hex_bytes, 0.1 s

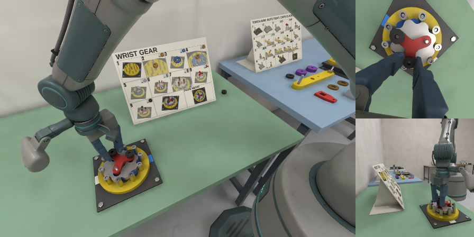R -234 422 284, 0 100 0, -68 0 -73, 26. Camera 499, -2 69 72, 100 4 0

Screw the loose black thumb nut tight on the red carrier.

7DD7FA8017FB801AE1CF0
